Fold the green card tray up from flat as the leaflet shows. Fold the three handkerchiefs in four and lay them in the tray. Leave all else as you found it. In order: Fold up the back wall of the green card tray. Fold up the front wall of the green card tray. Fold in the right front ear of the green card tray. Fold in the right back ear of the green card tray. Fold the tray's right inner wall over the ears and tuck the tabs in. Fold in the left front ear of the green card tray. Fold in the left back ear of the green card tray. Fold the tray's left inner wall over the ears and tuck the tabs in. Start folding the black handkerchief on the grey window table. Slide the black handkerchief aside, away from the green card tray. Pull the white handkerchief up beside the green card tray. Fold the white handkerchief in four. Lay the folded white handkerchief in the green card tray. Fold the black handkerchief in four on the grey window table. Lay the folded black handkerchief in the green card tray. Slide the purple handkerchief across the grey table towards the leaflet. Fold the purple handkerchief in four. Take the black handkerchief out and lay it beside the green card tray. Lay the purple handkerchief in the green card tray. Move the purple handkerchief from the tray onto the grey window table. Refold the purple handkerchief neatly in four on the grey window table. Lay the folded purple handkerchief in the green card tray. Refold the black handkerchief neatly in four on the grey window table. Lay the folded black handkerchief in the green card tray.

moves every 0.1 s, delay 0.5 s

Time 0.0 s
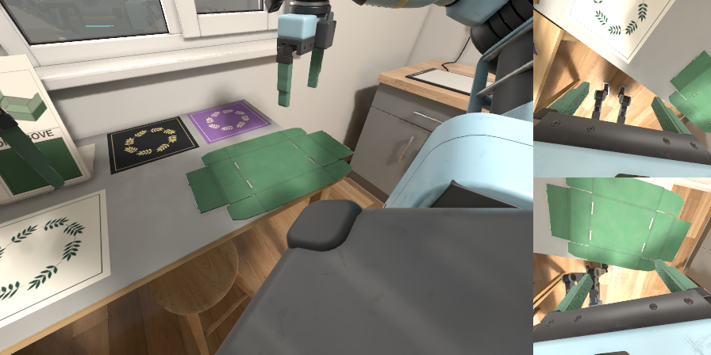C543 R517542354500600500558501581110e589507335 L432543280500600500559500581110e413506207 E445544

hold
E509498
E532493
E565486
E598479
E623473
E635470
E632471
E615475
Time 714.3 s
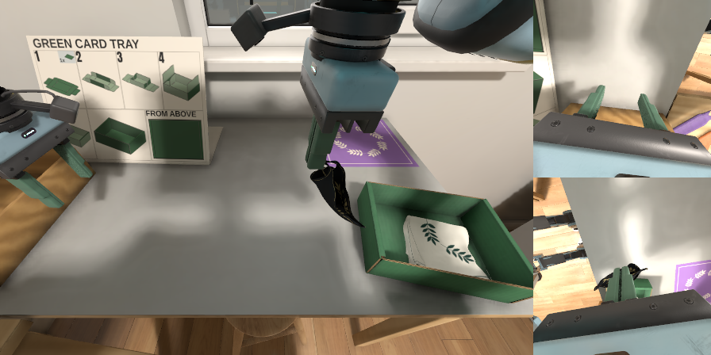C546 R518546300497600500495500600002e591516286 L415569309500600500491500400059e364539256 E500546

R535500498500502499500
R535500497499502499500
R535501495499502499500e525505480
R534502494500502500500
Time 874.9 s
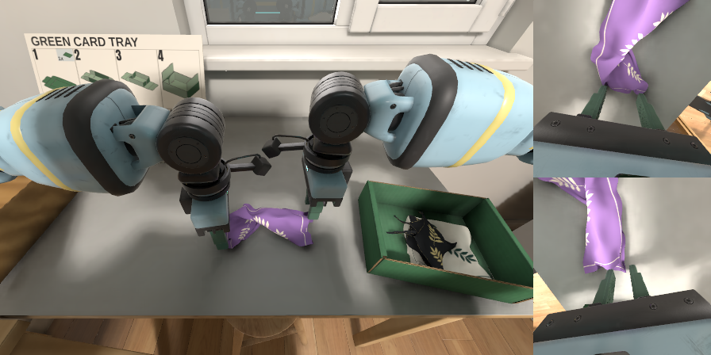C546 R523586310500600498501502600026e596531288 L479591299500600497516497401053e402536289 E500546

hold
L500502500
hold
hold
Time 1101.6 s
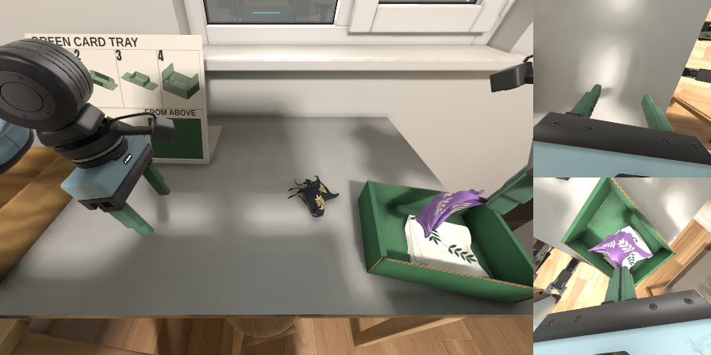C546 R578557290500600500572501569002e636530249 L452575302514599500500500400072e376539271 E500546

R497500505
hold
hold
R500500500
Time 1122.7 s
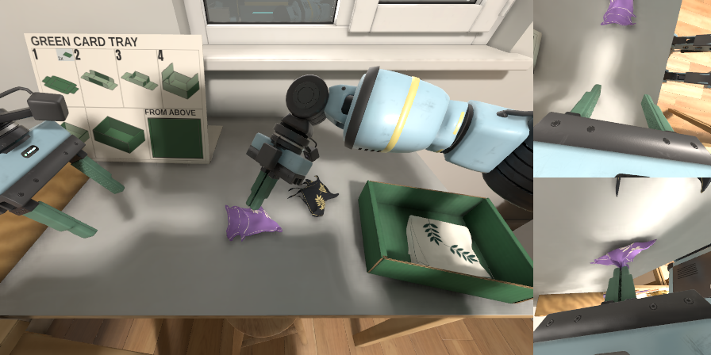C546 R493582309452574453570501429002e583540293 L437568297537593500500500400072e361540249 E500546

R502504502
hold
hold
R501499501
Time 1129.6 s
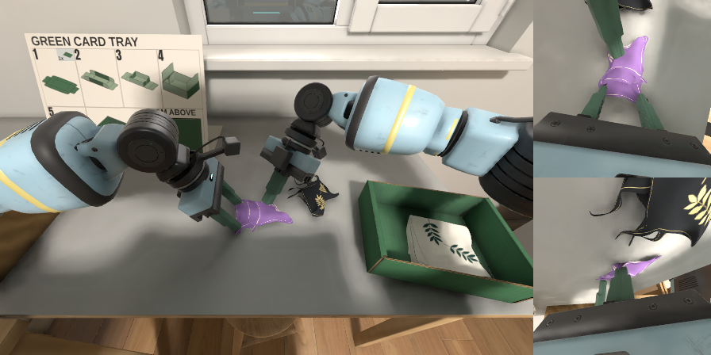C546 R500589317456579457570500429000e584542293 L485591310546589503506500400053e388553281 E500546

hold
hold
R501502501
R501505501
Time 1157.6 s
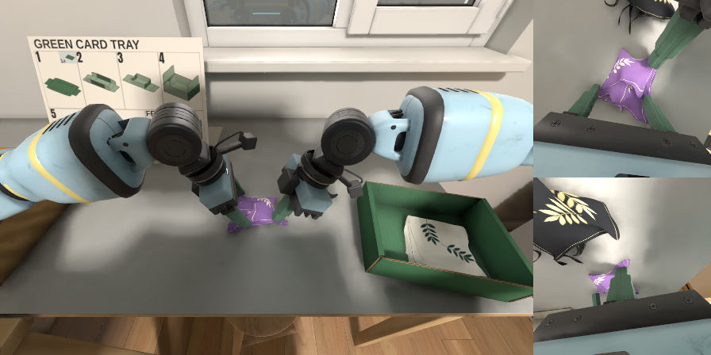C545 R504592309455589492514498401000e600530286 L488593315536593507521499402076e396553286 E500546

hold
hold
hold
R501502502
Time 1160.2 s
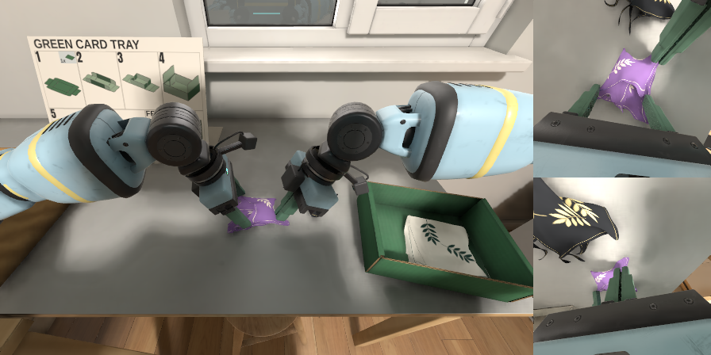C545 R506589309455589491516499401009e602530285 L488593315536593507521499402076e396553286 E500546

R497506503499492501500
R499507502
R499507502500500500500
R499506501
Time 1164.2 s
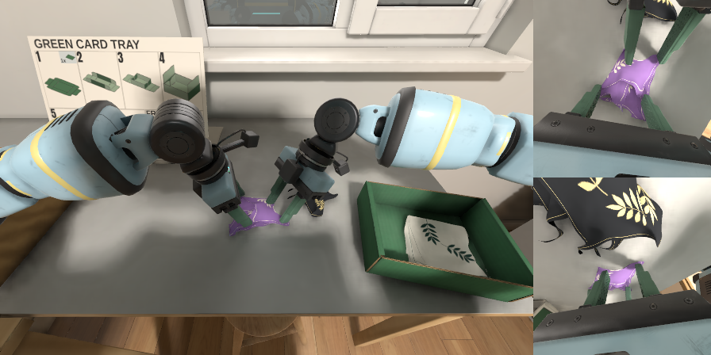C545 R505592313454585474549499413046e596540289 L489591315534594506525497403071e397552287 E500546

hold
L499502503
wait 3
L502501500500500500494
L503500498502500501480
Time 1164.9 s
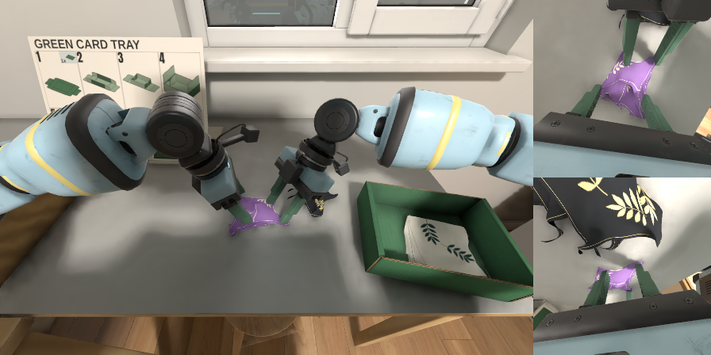C545 R505592313454585474549499413046e596540289 L489590315534594506525496403071e398551287 E500546

L505499496504500503500
L506500494504500504485
L507502493504500504500
L506503494504500503489
L505505494504500503500
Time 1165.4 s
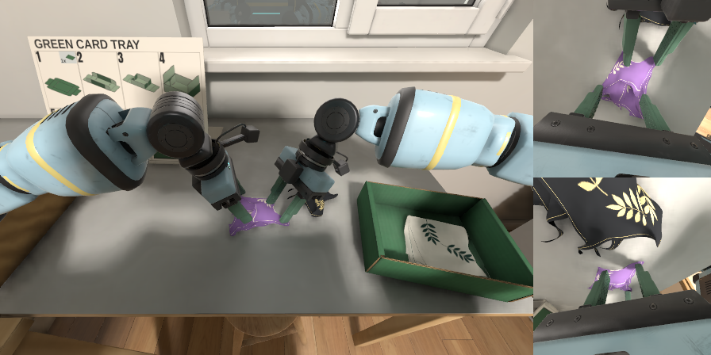C545 R505592313454585474549499413046e596540289 L489590314534594506525497403058e398551287 E500546

L504507495503500503500
L502508498
L500508500
hold
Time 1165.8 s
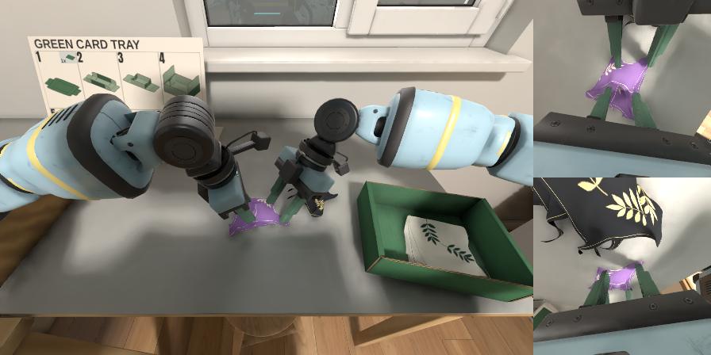C545 R505592313454585474549499413046e596540289 L492589311529595513525505403030e400549289 E500546

L500503502
hold
hold
hold
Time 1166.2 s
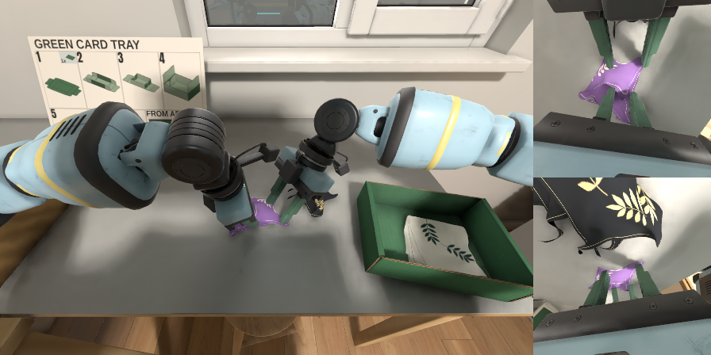C545 R505592313454585474549500413046e596540289 L493591309526595516525510404026e402549290 E500546

hold
L500502502
hold
L500503502
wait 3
L500503501499500501496
L500503500499500501490
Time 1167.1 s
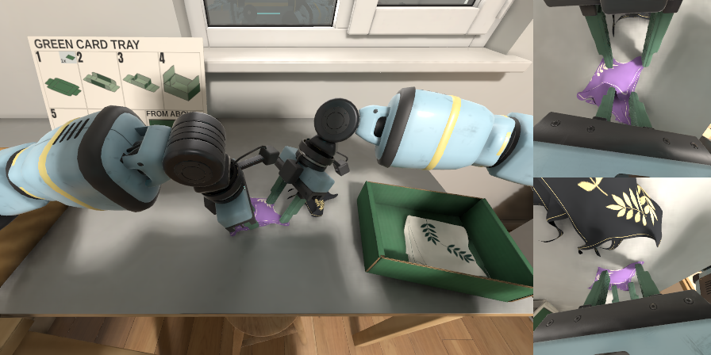C545 R505592313454585474549499413046e596540289 L493593309526595516525509404026e402550290 E500546

L500502500500500500495
L500502500500500500497
L500502499
L501502499500500500494
hold
L500502500
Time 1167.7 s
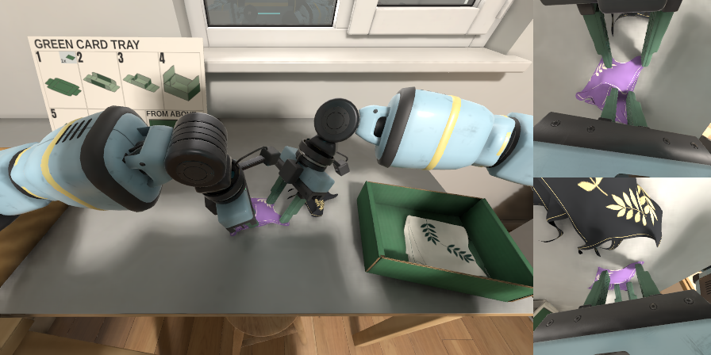C545 R505592313454585474549500413046e596540289 L493593308526595515525509404016e403550290 E500546

hold
hold
L500502502
hold
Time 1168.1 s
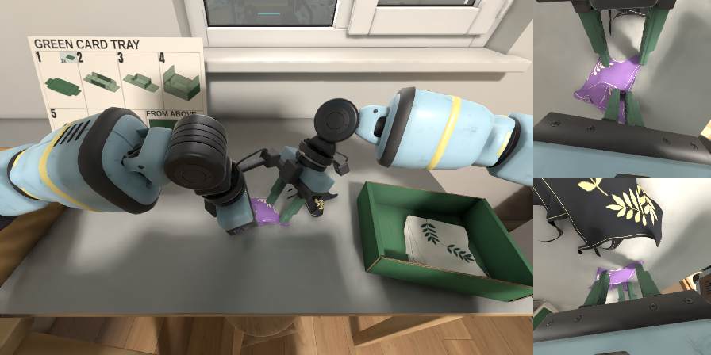C545 R505592313454585474549500413046e596540289 L493593307526595516525509404011e403550290 E500546

hold
L500500502
L500499503499500500510
L502499505499500497500
L502499506499500495515
L502500506498500495500
L502501506497500495500
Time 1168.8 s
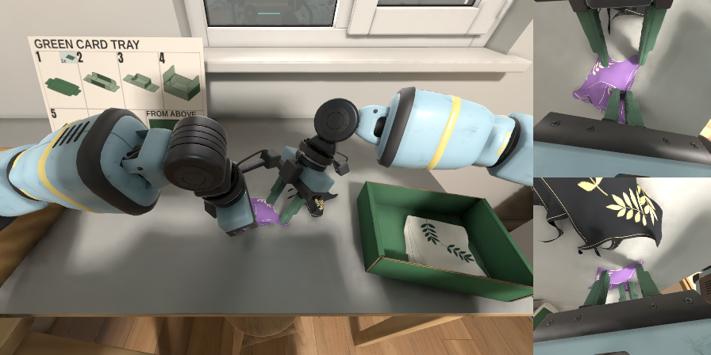C545 R505592313454585474549499413046e596540289 L493593307526595516525509404011e403550290 E500546

L501503505497500496500
L500504503498500498500
hold
hold
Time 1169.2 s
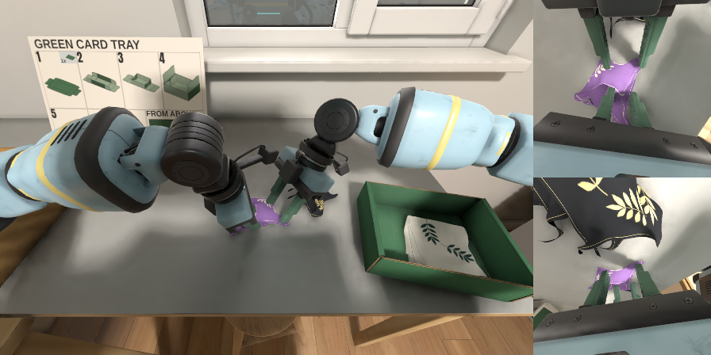C545 R505592313454585474549499413046e596540289 L494592308530594515526507404026e402551289 E500546

hold
L500502502
hold
L500503502
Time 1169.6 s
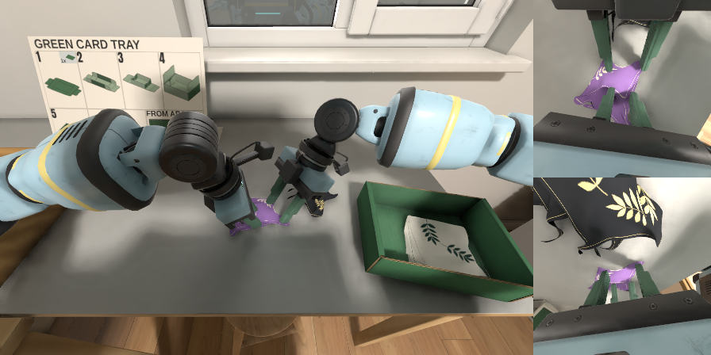C545 R505592313454585474549499413046e596540289 L495593309534593512526502403026e401553289 E500546

hold
L499504502
hold
L500503501499500501497
L500503502499500501490
L500503502500500500505
L499503502500500500509
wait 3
L500503501
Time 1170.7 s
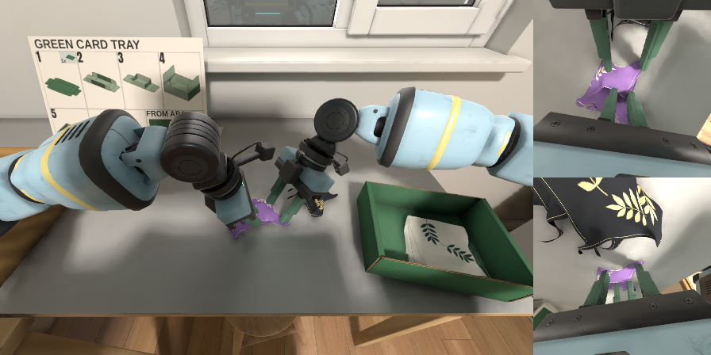C545 R505592313454585474549499413046e596540289 L495593309534593511526502403018e401553289 E500546

L500503500500500500490
L500503499
L500503500500500500497
L500503500499500500492
L500503499499500500497
L500503499500500500507
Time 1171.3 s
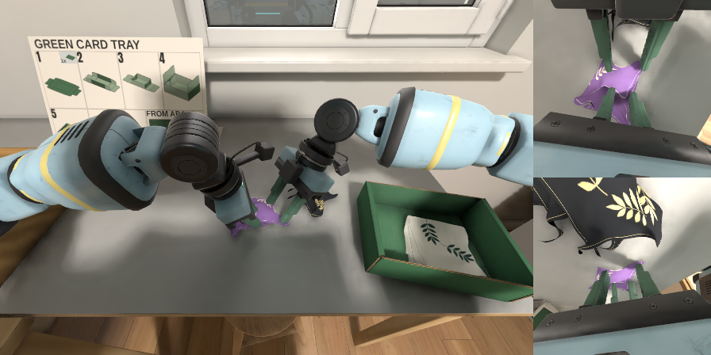C545 R505592313454585474549499413046e596540289 L495593309534593511526502403025e401553289 E500546

hold
L500503501
L500503501
hold
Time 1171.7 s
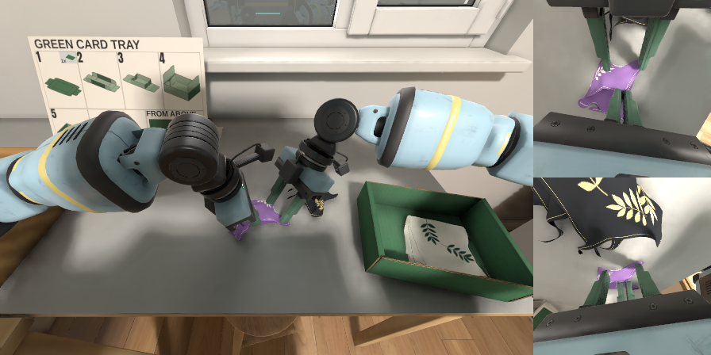C545 R505592313454585474549500413046e596540289 L495593308534593511526502403005e401553289 E500546

hold
L501503500499500501496
L502502499499500501494
L502502499499500500494
L501502499500500500495
hold
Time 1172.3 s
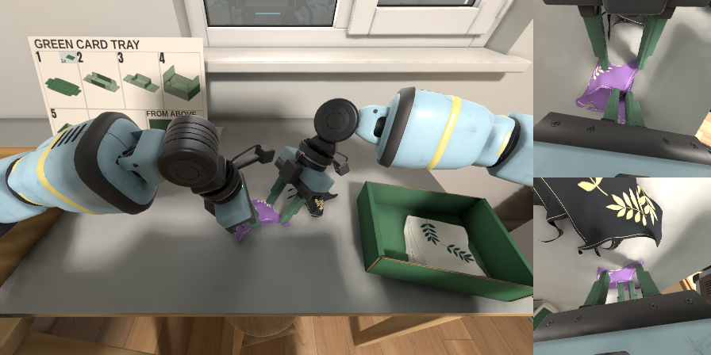C545 R505592313454585474549500413046e596540289 L495593307535593512526503403012e400554288 E500546

hold
L500502501
hold
L500500501
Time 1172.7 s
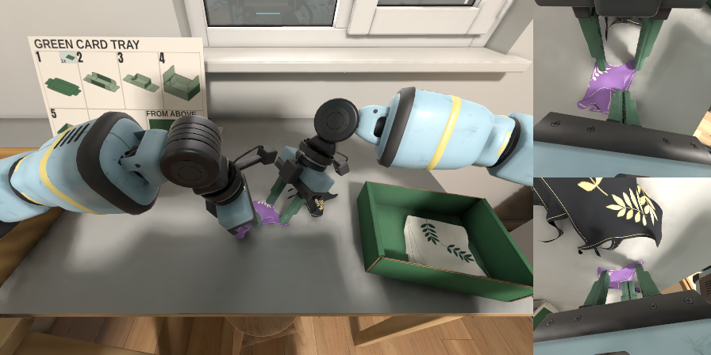C545 R505592313454585474549499413046e596540289 L496593307534593511526502403002e401553289 E500546

L500498502
L500496502
L500496502
L500498502
hold
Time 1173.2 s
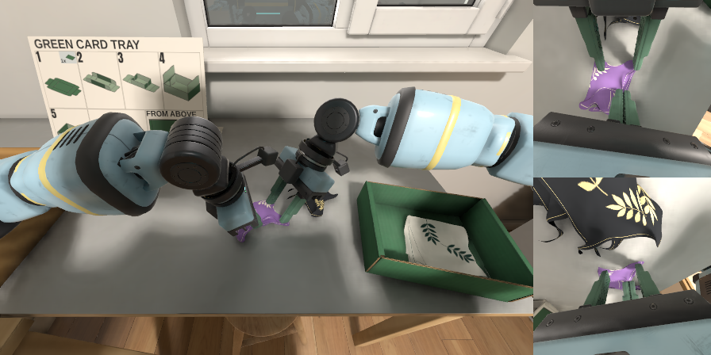C545 R505592313454585474549499413046e596540289 L496593306534593512526503403002e401553289 E500546

hold
hold
hold
L498501502
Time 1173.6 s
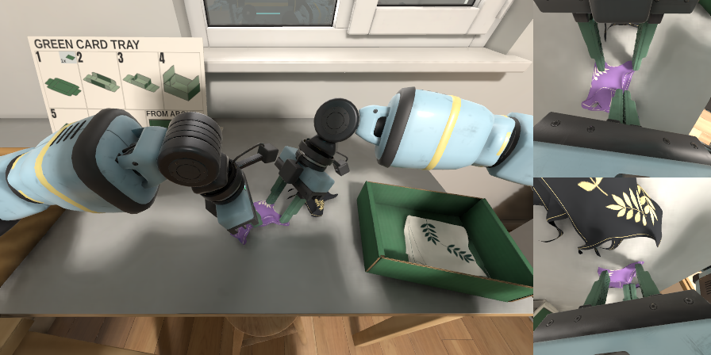C545 R505592313454585474549499413046e596540289 L496591306534593511526502403002e402553289 E500546

L497500501
L496500501
L495501501
L495501501
L495501501
L495500502
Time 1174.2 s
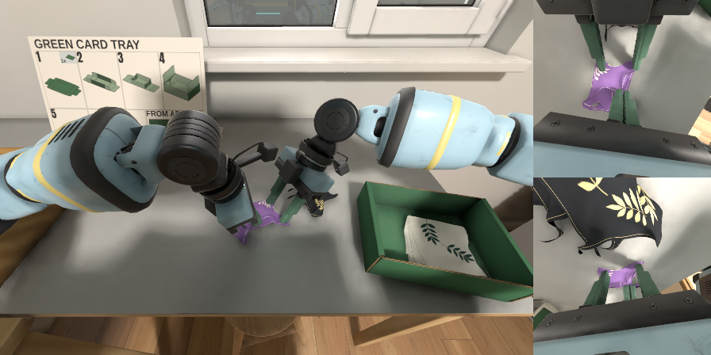C545 R505592313454585474549499413046e596540289 L496591306534593512526503403002e401552289 E500546

L496501502
L497501501
hold
hold
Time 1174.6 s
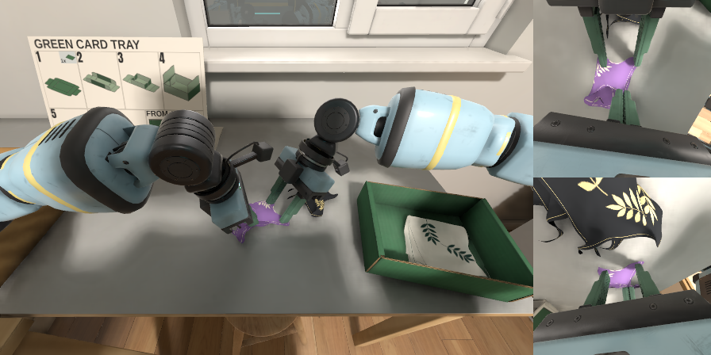C545 R505592313454585474549499413046e596540289 L494591306534593512526503403002e400552288 E500546

L499501502
hold
L498501501
L496501501
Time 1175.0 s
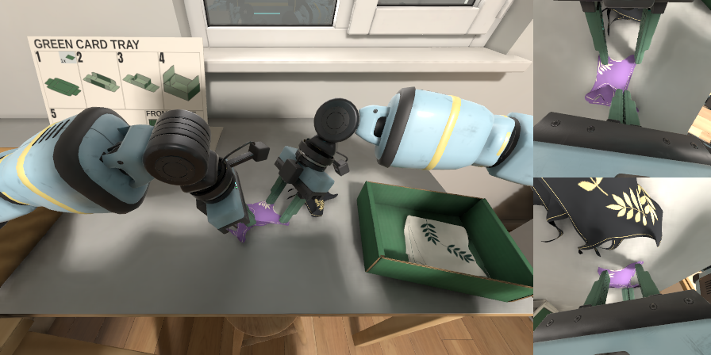C545 R505592313453584474549500413045e596540289 L493590306534593512526503403002e398552288 E500546

L494501501
L494501501
L493501500
L493501500
L492501500
L493501500
L493501501
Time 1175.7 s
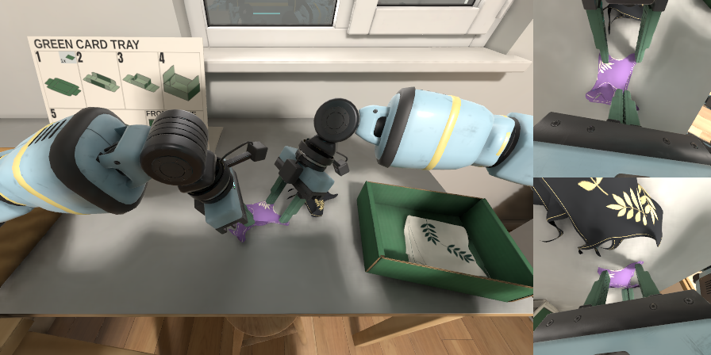C545 R505592313453584474548500413045e596540289 L492590306534593512526503403002e397552287 E500546

L494501501499500501500
hold
hold
hold
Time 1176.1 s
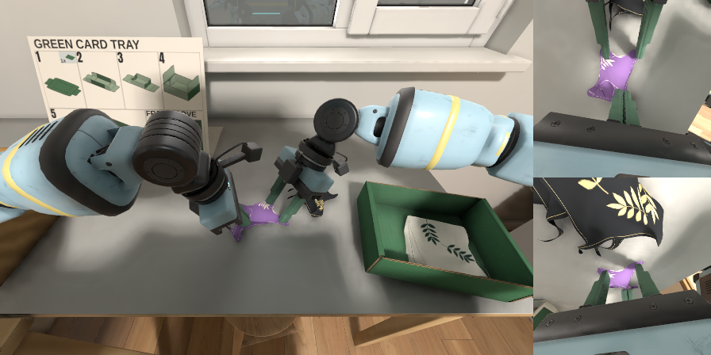C545 R504592313453584474548500413045e596540289 L490590305535593512526503403002e395553286 E500546

hold
hold
hold
L496501500
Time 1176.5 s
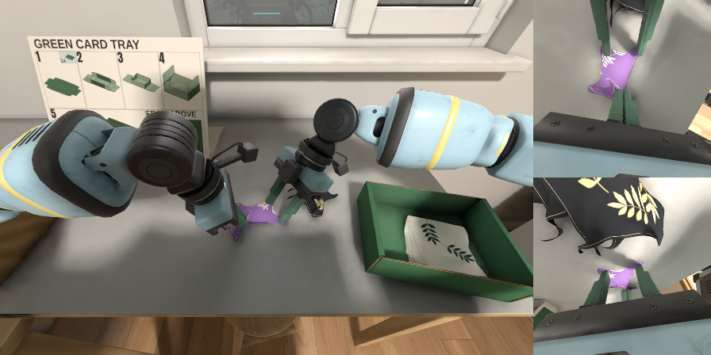C545 R504592313453584474548500413045e596540289 L489590305535593511526502403002e394553285 E500546

L495501499
L494501499
L493502498
L493502498
L493501498
L494501498
L494502498
hold
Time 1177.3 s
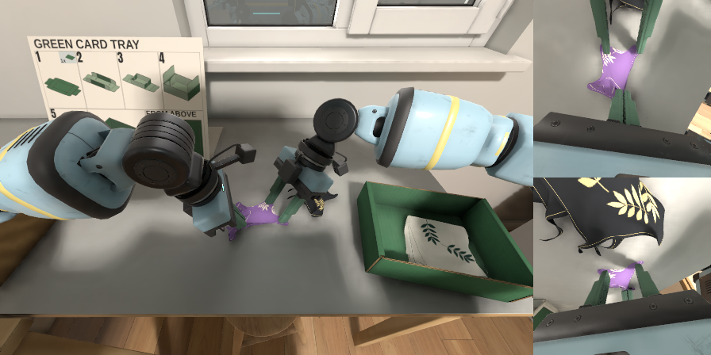C545 R504592313453584473549500413045e596540289 L488590305535593511526502403002e394553285 E500546

hold
hold
L498500501
L499500501
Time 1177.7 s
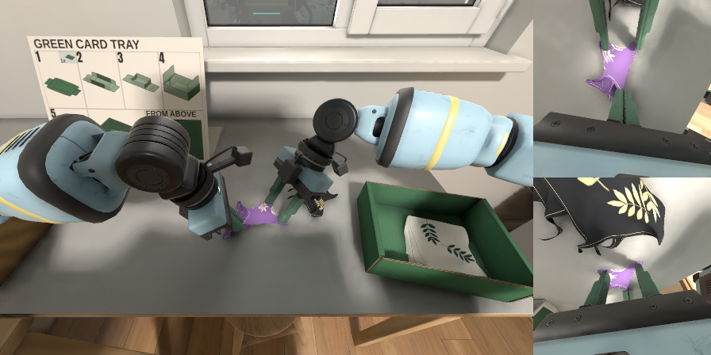C545 R504592313453584473549500413045e596540289 L486591303535593512526502403002e392553284 E500546

L500501502
L501501502
L501501502
L501501502
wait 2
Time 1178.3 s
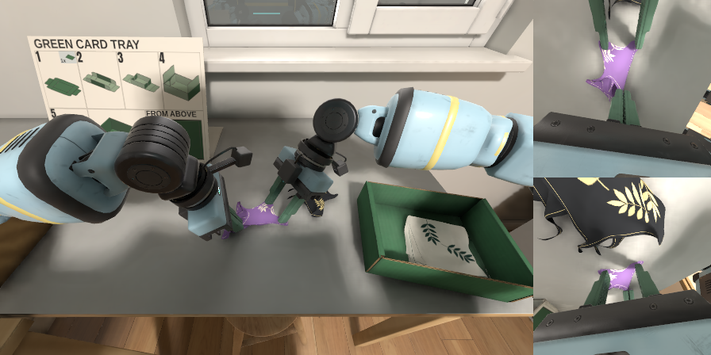C545 R504592313453584473549500413045e596540289 L486591303535593511526502403002e392553284 E500546

hold
L500503502
L500504502
L500505502
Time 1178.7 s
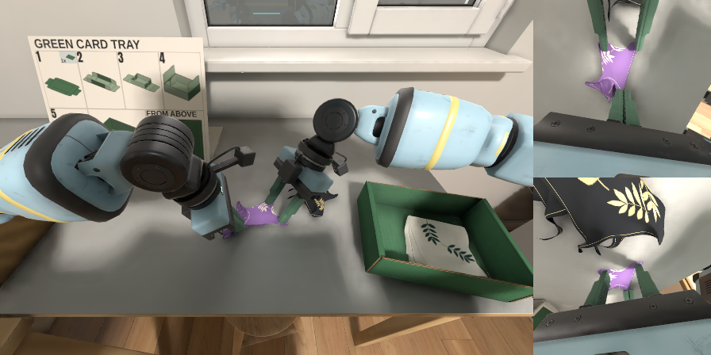C545 R504592313453584473549500413045e596540289 L487591303534593511526502403002e393553285 E500546

L499505502500500500510
R503516501
R503513501 L500502501499500500513
R502510501
R502507501 L501500501
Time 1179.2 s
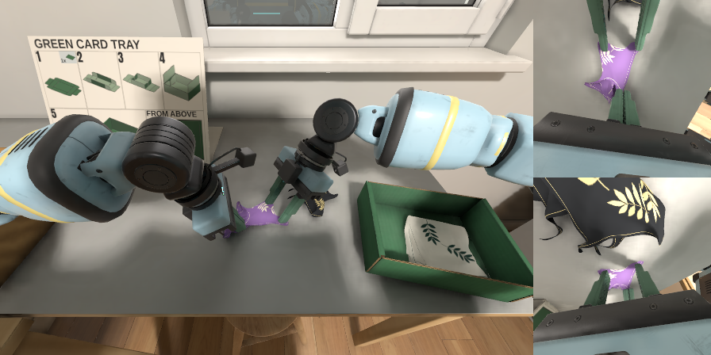C545 R504592313453584473549500413045e596540289 L488592304534593511526502403002e394553285 E500546

R502502501 L500495501
R502496501 L500490501500500500504
R501488500 L500486501e501489502
R500482500 L500485500e501488502
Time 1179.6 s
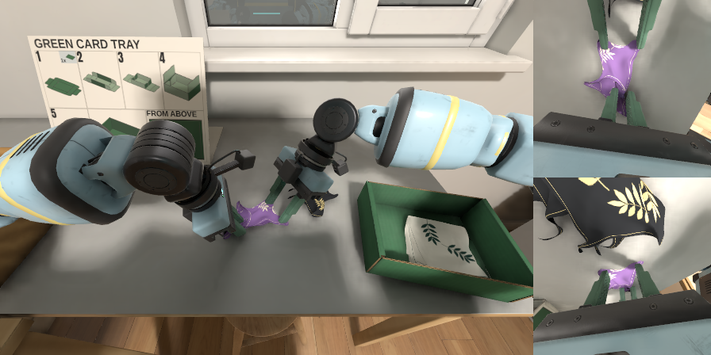C545 R504592313453584473549499413045e596540289 L487593304534593511526502403016e393554284 E500546

R503484500501497498500 L500490500500498501500
R507489501503493497500 L500496501499496501505
R511490501504489496500 L499498502499494502500
R514488502505486494497 L497497503498492502504
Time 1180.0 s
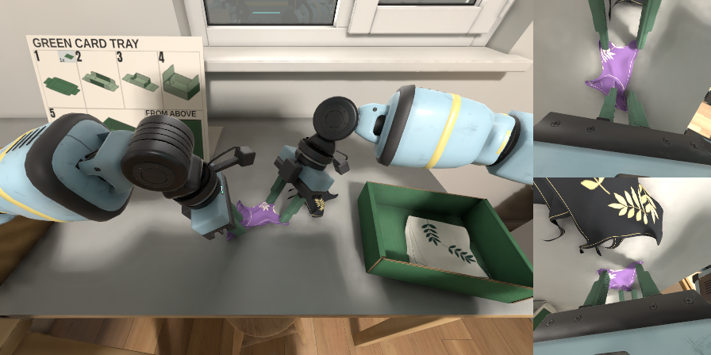C546 R505591313455585473549498413046e596539288 L487590303534593511526502403020e393553284 E500546

R516487502506484493500 L497497503498491502500
R516487502506484493500e494483500 L498497503498491502503
R516486502506484494500 L498497503498491503500
R515487502506484494495 L498497502498491503503
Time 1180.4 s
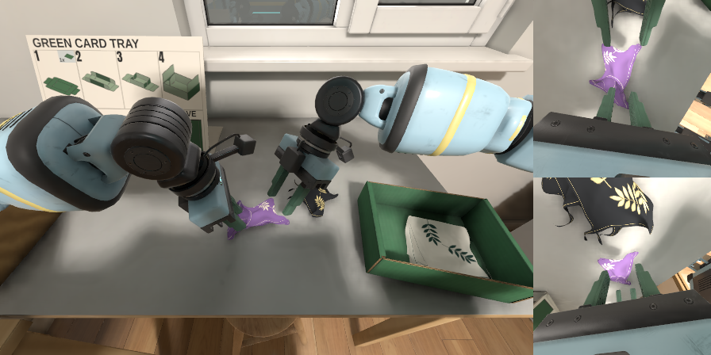C546 R506584313458587473553499415046e596535288 L487586304533594511529501404025e394549285 E500546

R515488502506484493500 L498498502498491503500
R514488503506484493500 L498497503498491503504
R513490503506484496500 L498497502498491502500
R512492502505483499500 L498497502498491502503
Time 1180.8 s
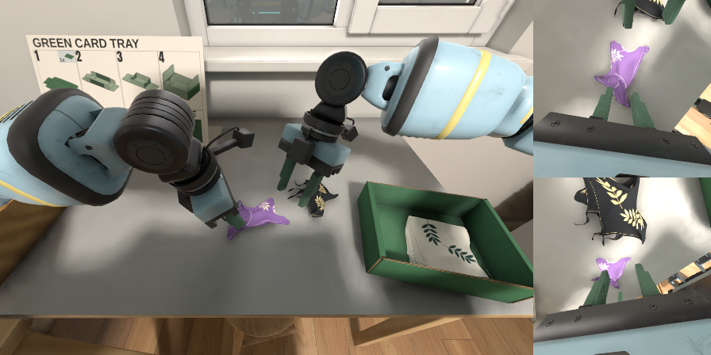C546 R512580313471592473568500427046e594530288 L486585305529595512539500408032e396547286 E500546

R511494501504482500500 L499497502498491503500
R510495501504482500496 L499498502498491503504
R509495502505483500500 L500499501499492502500
R509495501504484500500 L501499501499492501500
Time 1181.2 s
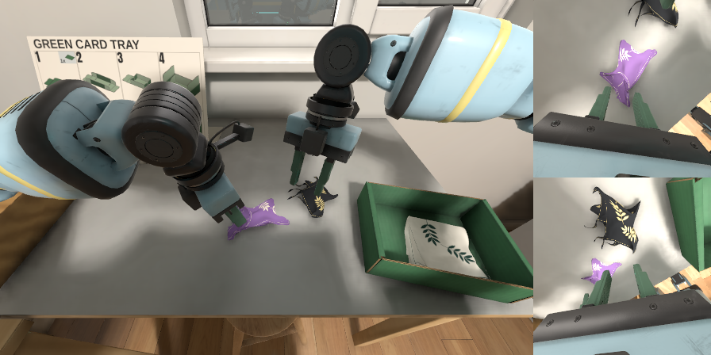C546 R519574314488597477585498448040e592525288 L485584306522597513553499415039e398546287 E500546

R506497501502490500500 L501499500499495501500
R502500500501497500500
L500501500
hold
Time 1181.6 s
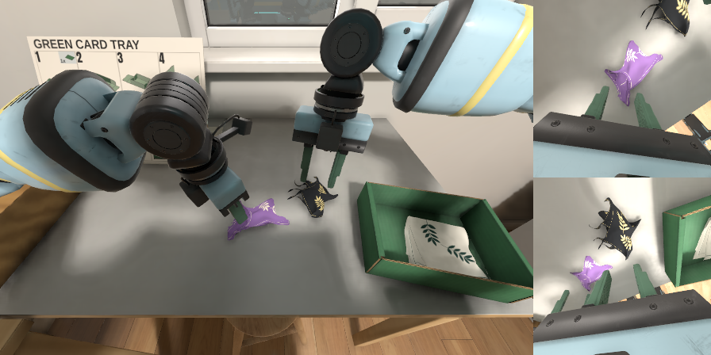C546 R524571315494598482596501472038e594524287 L485583307517598513564499423046e400544288 E500546

hold
L500500500
hold
hold
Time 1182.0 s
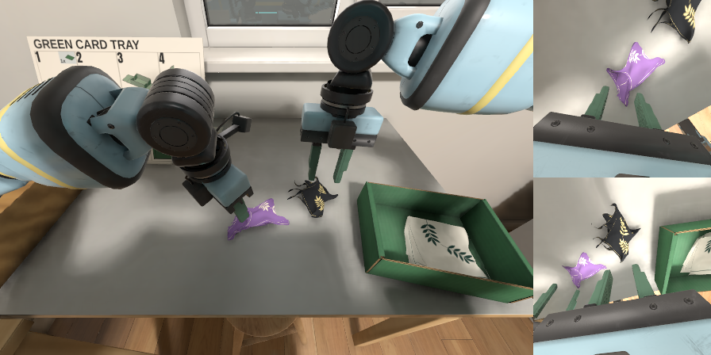C546 R527569315496599485599502487036e595524286 L485582307514598513570499428046e402543289 E500546

hold
hold
R500499499 L500499499
Re500496499 L500499498
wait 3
R503494500502493500500 L501500500499496500504
R506489500504485500497 L502500500498492500507
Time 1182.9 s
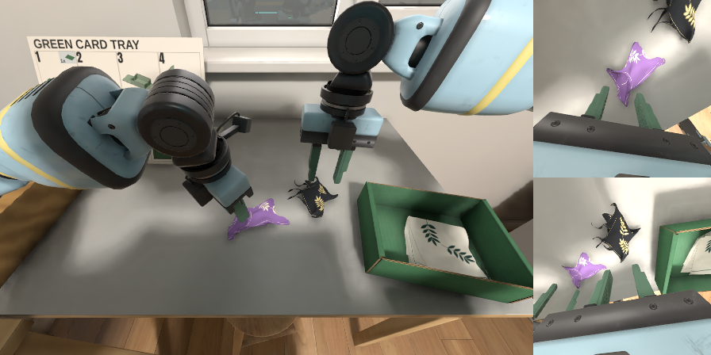C546 R527570315496599485599502487036e596523286 L485582307515598513569499428046e402543289 E500546

R508489501504482500500 L503499500498490501500
R509493502504482499500 L504500500498490501504
R510495502505483500500 L505501500498491501500
R510495502505483500500 L504501500498491501504
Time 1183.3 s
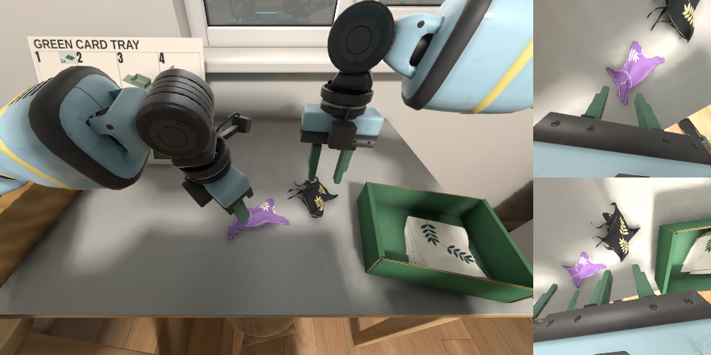C546 R527569315496599485599502487036e596523286 L485582307515598513569499428046e402543289 E500546

R509495502504483500500 L504500500498491501500
R509495502504482500497e507496495 L504500500498491501503
R508496501504482500500 L504501500498491501500e507497503
R507496501504483500500 L504501499498491500504e506496502
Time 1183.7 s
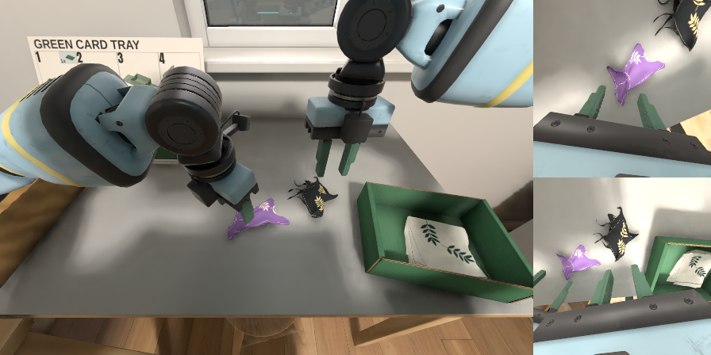C546 R530565316500600491599502512033e597521285 L486582307512599512578498438057e404543290 E500546

R505497501503483500500 L504500499498491500500
R503499500501482499500 L504500500498491501504
R502500499500482499500 L504501500498491501500
R502500499499482500500 L504501500498491501504
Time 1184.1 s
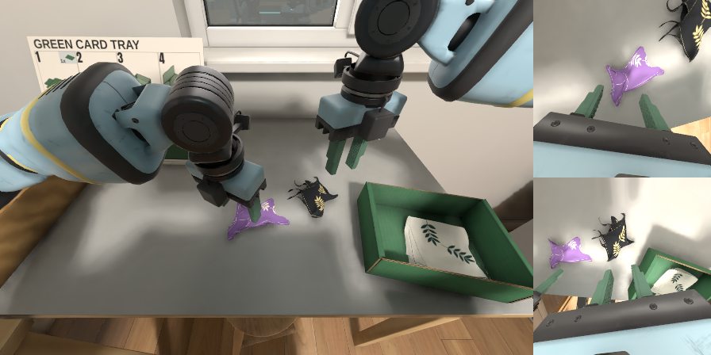C546 R534563316501600498593500537030e601521283 L488582306509599510586497449064e408542292 E500546

R501500499499482500500 L504501500498490501500
R501500500500482500500 L504501500498490501503
R501500500500482500500 L504501499498491501500
R502500499500482500500 L504500499498491501504
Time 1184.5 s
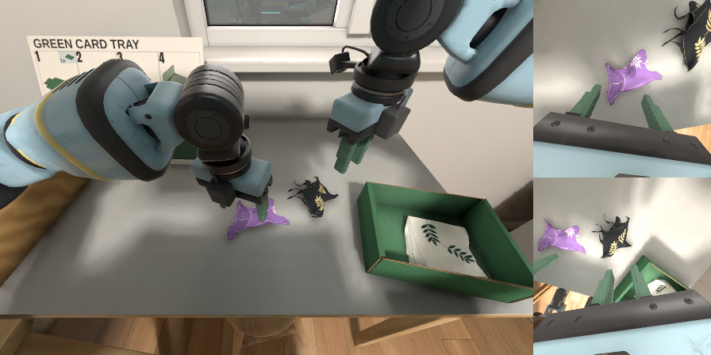C546 R536562317501600502580498560030e604521282 L490582306507599508592497462072e410541293 E500546

R502500499500483500500 L504500500498491501500
R502500499500482500500 L504500500498491500504
R501500499500482500500e502501499 L504501499498491500500
R501500499500482500500 L504501500499491501503
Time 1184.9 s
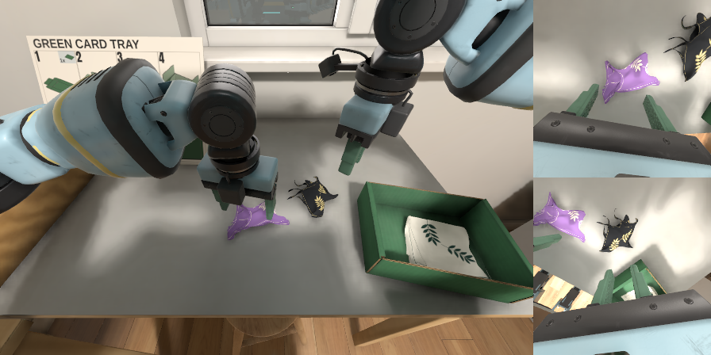C546 R537562316500600502563498578030e604522282 L491582306505600506597497474079e413541293 E500546

R501500499500482500500 L504501500499491501500
R501500499500483500500 L504500499498491501500
R501500500500486500500 L504500499498493501500
R501500500500490500500 L503500500499495500500
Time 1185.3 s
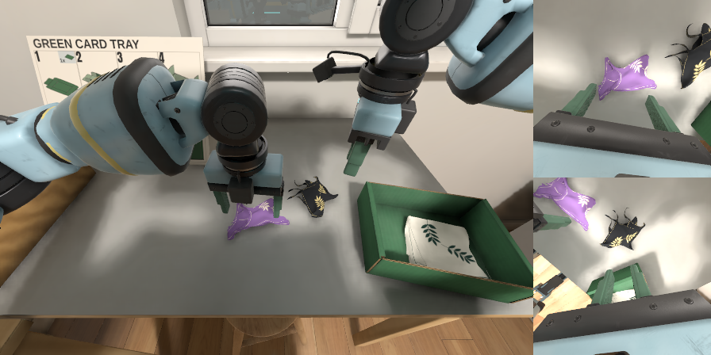C546 R538562316500600502536498593030e605524281 L493583306503600503599498489087e416541294 E500546

R501500500500495500500 L501500500499497500500
L500500500500499500503
hold
hold
